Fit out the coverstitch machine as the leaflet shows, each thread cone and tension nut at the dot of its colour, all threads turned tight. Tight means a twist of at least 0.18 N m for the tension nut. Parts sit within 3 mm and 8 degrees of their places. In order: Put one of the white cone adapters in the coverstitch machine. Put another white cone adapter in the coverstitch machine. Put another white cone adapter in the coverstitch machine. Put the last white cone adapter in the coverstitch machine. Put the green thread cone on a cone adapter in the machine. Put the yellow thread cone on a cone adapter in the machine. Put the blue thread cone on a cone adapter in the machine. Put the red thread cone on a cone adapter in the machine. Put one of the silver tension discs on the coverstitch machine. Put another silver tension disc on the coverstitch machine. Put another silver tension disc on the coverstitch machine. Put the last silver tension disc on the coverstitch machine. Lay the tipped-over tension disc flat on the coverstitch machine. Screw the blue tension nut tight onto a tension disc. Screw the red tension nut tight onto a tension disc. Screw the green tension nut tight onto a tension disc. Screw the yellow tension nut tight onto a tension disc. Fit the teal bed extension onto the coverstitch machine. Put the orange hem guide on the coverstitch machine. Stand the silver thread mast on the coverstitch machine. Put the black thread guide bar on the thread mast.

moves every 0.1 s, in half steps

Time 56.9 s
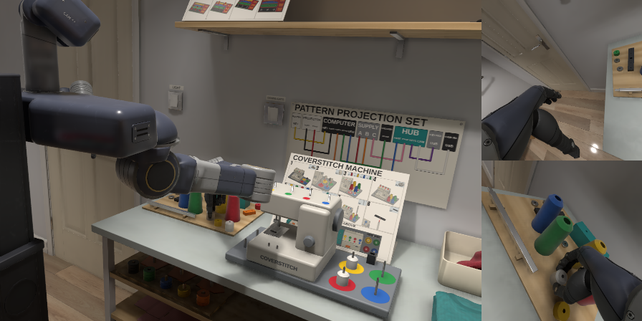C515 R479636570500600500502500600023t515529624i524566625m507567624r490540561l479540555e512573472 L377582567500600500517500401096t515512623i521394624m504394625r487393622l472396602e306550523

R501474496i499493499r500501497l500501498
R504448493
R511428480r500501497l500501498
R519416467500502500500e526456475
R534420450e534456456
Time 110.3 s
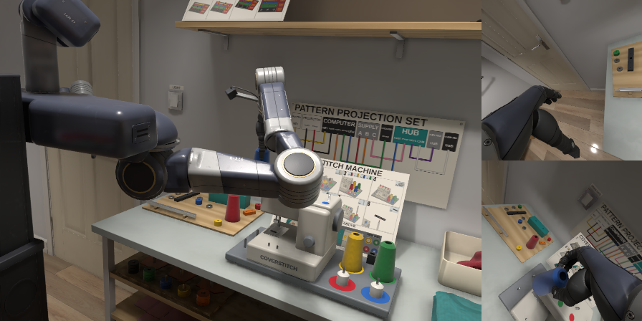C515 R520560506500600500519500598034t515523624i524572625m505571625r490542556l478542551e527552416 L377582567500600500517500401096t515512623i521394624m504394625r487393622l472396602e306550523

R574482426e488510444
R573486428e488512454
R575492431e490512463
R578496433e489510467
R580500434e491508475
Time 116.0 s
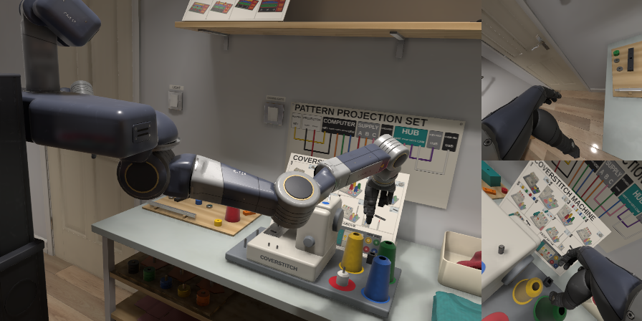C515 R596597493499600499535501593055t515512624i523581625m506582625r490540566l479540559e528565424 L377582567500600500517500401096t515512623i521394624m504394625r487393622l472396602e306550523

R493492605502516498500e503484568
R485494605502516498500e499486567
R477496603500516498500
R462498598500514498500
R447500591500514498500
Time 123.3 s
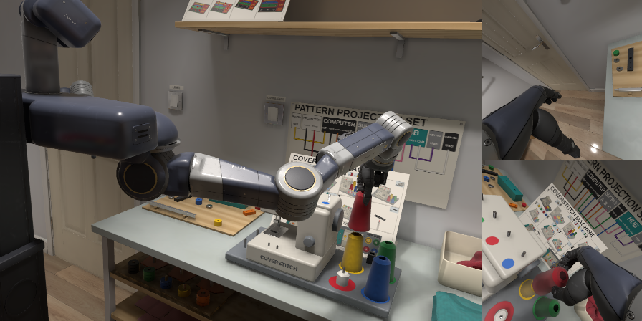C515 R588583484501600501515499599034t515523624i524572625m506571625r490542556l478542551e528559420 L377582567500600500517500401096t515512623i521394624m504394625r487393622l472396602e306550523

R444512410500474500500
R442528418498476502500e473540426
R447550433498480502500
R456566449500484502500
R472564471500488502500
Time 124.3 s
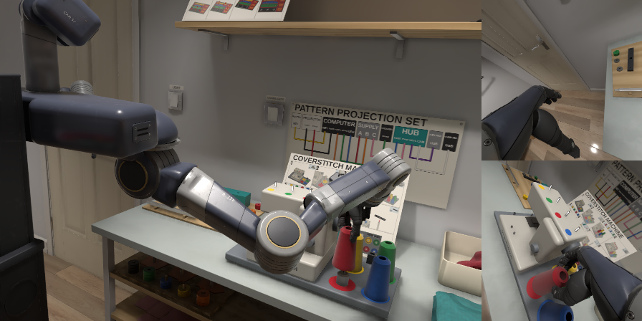C515 R574600465501600500494500600034t515523624i524572625m506571625r490542556l478542551e519576400 L377582567500600500517500401096t515512623i521394624m504394625r487393622l472396602e306550523

hold
hold
R496498499
hold
R500508500
R503524503
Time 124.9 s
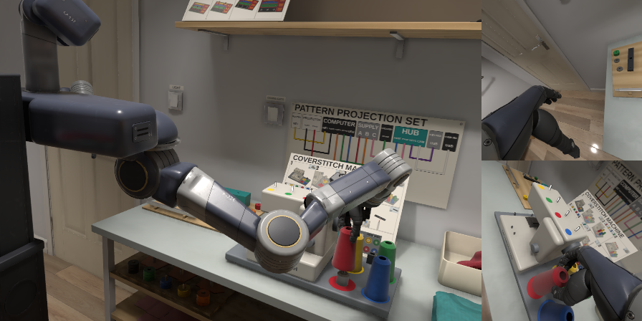C515 R574601465500600500494500600034t515523624i524572625m506571625r490542556l478542551e519577401 L377582567500600500517500401096t515512623i521394624m504394625r487393622l472396602e306550523

R505538503
R502546500e494518501
R498544500e492518498
R498534498500500498500e494516499
R498522498t502511498i499493499m500495499
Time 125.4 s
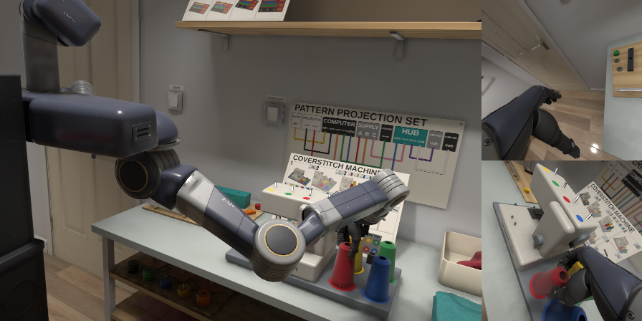C515 R575612465499600500494500600034t515523624i524572625m506571625r490542556l478542551e518581401 L377582567500600500517500401096t515512623i521394624m504394625r487393622l472396602e306550523

R497510497t500501500i500499500m500499500
R496502499t500499500i500502500m500502500
Rt500497500i500503500m500503500
Rt500497500i500504500m500504500
Rt500492500i500507500m500508500r500499502l500499501
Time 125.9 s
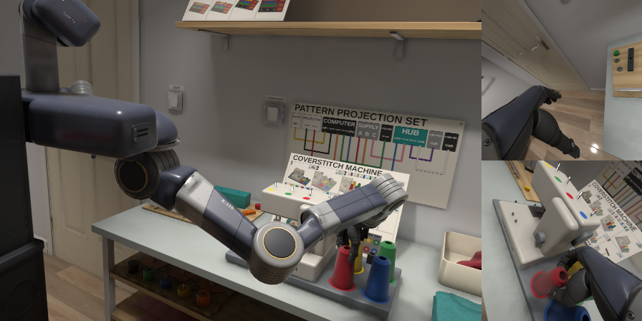C515 R575614465500600500494500600041t515520624i524576626m506574625r490542556l478542551e517582401 L377582567500600500517500401096t515512623i521394624m504394625r487393622l472396602e306550523

Rt500492500r500497503l501498505
Rm500505500r500499506l500498503
Rr500499504l501498505
Rr500500503l500499504
Rr500500502l501499504
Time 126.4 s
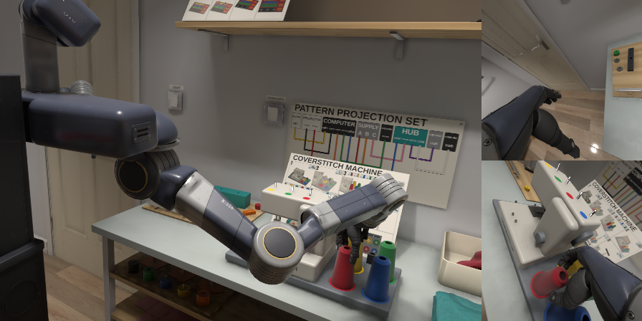C515 R575614465500600500494500600055t515512624i524581626m506581625r490540562l479539557e517582401 L377582567500600500517500401096t515512623i521394624m504394625r487393622l472396602e306550523

R496498499r500500502l500500502
Rr500500502l500500502
Rr500500502l500500501
hold
Rr500500501
R498494500
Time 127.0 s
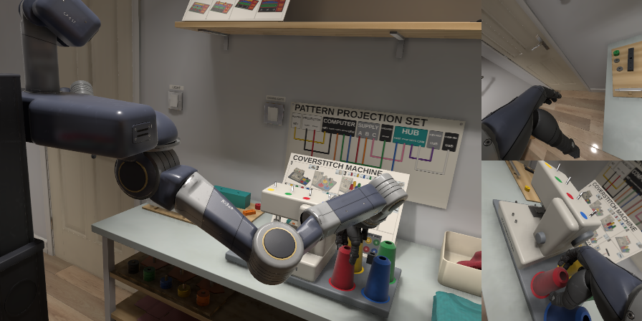C515 R575614465500600500494500600055t515512624i524581626m506581625r490540565l479539560e517582401 L377582567500600500517500401096t515512623i521394624m504394625r487393622l472396602e306550523

R497474497
R497446497
R495418495500504500500
R489400494500506500500e512452490
R480394496500508500500e509450488
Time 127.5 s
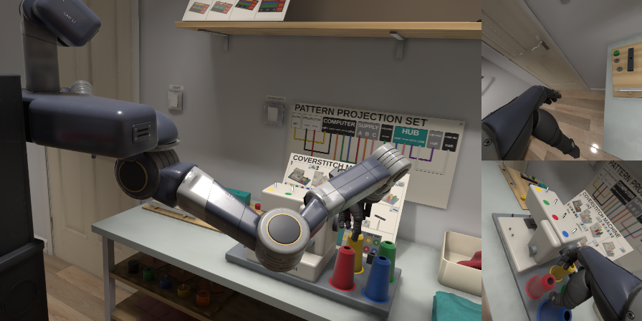C515 R574598465500600500496500600055t515512624i524581626m506581625r490540565l479539560e519575400 L377582567500600500517500401096t515512623i521394624m504394625r487393622l472396602e306550523

R470396506500512500500e508456492
R455412529500512500500e507468497
R442432549500512500500e507476504
R434456567500514500500e506490510
R431474579500516500500e510496521
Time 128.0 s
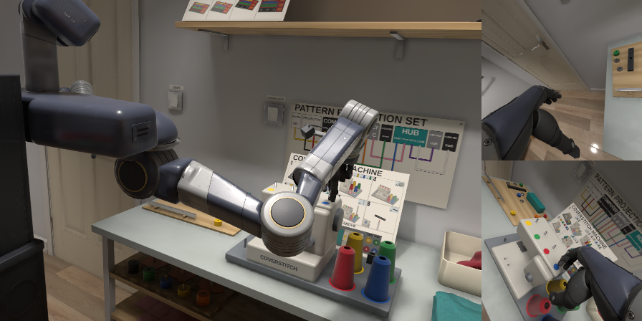C515 R559576477501600500510500600055t515512624i524581626m506581625r490540565l479539560e521567399 L377582567500600500517500401096t515512623i521394624m504394625r487393622l472396602e306550523

R430488583500516502500e512496527
R430496585502516500500e513492532
R430500585502516500500
R432502583502518500500
R432504583502518500500
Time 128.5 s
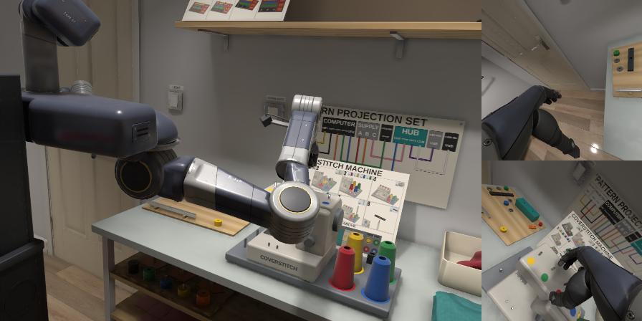C515 R541576501500600500526500597055t515512624i524581626m506581625r490540565l479539560e525565409 L377582567500600500517500401096t515512623i521394624m504394625r487393622l472396602e306550523

R430508585500518500500e516482557
R432516583500518500500e514478565
R435524582502518500500e511488572
R440538579502516500500e506496575
R447552574502516500500
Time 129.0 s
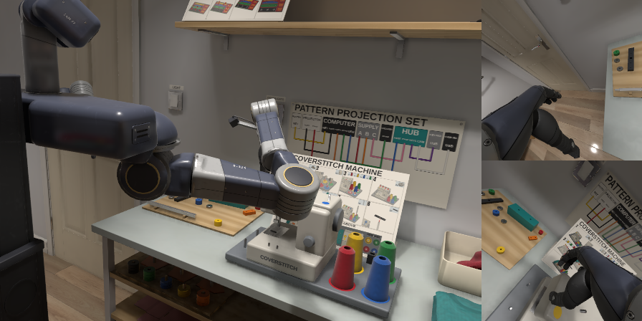C515 R523583524500600500541500591055t515512624i524581626m506581625r490540565l479539560e528561427 L377582567500600500517500401096t515512623i521394624m504394625r487393622l472396602e306550523

R454566568502516500500
R461576563500516500500
R467582558500514500500
R469584557502512500500e483532558
R469584557502512500500e482526555
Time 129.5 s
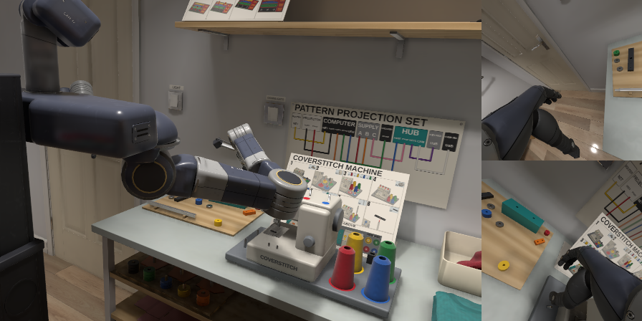C515 R514604541500600500552500585055t515512624i524581626m506581625r490540565l479539560e526569445 L377582567500600500517500401096t515512623i521394624m504394625r487393622l472396602e306550523

R469582559500510498500
R466574562500508498500
R461562563502506500500
R464540551502504500500
R471520537
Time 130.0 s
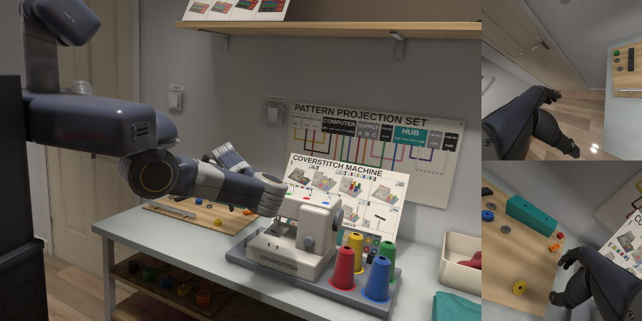C515 R503623559500600500558500581055t515512624i524581626m506581625r490540565l479539560e518576462 L377582567500600500517500401096t515512623i521394624m504394625r487393622l472396602e306550523

R484506517
R495500503
hold
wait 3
R500498498
R502498498
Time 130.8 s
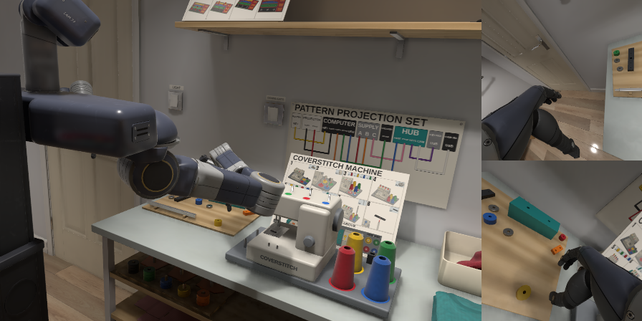C515 R502623560500600501558500581055t515512624i524581626m506581625r490540565l479539560e516577464 L377582567500600500517500401096t515512623i521394624m504394625r487393622l472396602e306550523

hold
hold
hold
B501502500
B504510500
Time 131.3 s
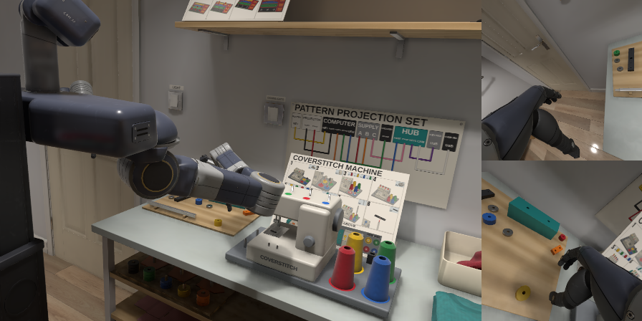C515 R502623561500600501558500581055t515512624i524581626m506581625r490540565l479539560e516577464 L377582567500600500517500401096t515512623i521394624m504394625r487393622l472396602e306550523

B509521500
B513531499
B517540499
B520547500
B523553500
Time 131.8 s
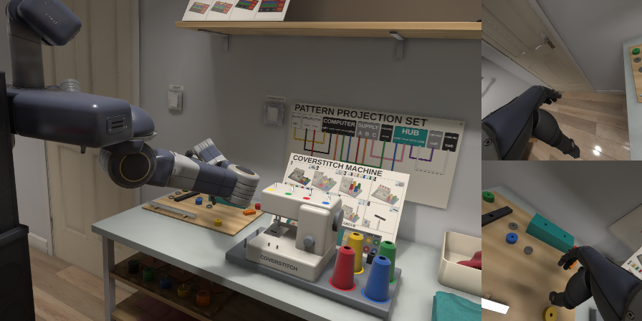C515 R486623577500600501558500581055t515512624i524581626m506581625r490540565l479539560e501577478 L360582583500600500517500401096t515512623i521394624m504394625r487393622l472396602e292550537

B524556499
B525558499
B525558500
B524557500
B522553499
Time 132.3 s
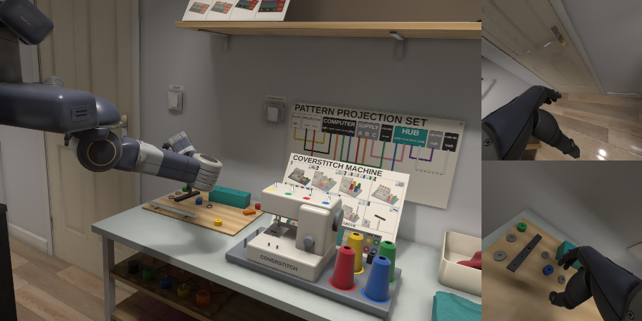C515 R463623598500600500558500581055t515512624i524581626m506581625r490540565l479539560e476577502 L337583606500600500516500401096t515512623i521394624m504394625r487393622l472396602e267550562

B519546499
R503498495500500500500 B516539500
B513530500
B509521500
B505510500
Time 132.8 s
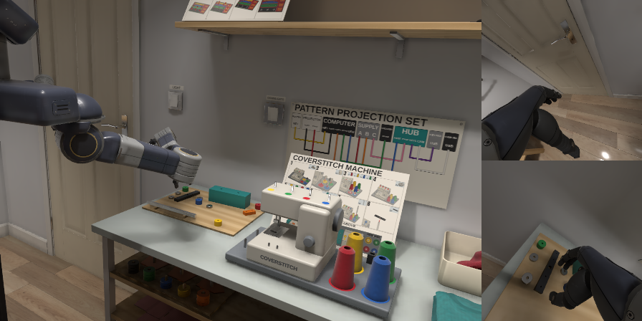C515 R447623614500600500559500581055t515512624i524581626m506581625r490540565l479539560e461577517 L321583621500600500516500401096t515512623i521394624m504394625r487393622l472396602e251550577

hold
hold
hold
hold
hold
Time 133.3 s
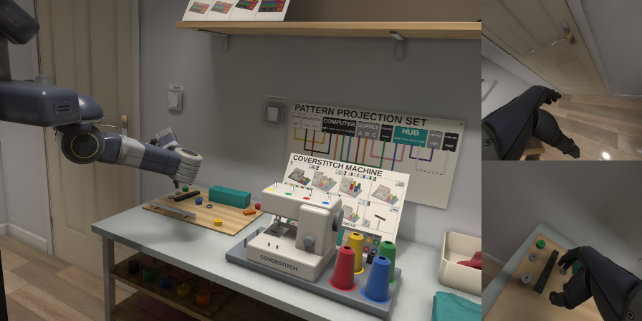C515 R447623613500600500559500581055t515512624i524581626m506581625r490540565l479539560e460577517 L322582621500600500516500401096t515512623i521394624m504394625r487393622l472396602e251550577

hold
hold
hold
hold
hold
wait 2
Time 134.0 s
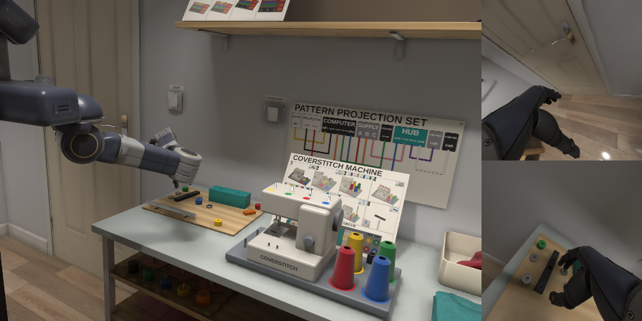C515 R447623614500600500559500581055t515512624i524581626m506581625r490540565l479539560e460577518 L321582621500600500516500401096t515512623i521394624m504394625r487393622l472396602e251550577

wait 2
Rt500497500i499504500m500496499
Rt500490501i496512501m499482489
Rt500482500i494518500m499468471
Rt500480499i494517499m500468457
Rt500485498i494512497m501482464
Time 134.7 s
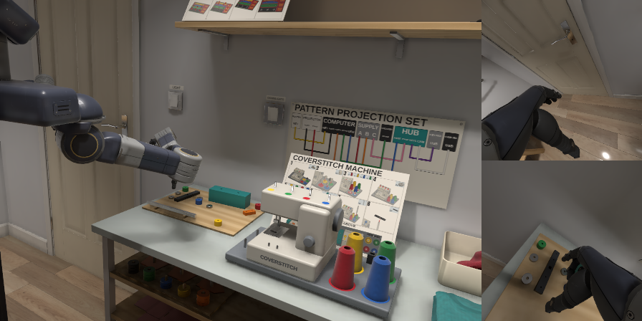C515 R447623614500600500559500581067t515492624i518601625m506546589r490540565l479539560e460577518 L321582621500600500516500401096t515512623i521394624m504394625r487393622l472396602e251550577

Rm501493478
Ri498503499m500499491
hold
hold
hold
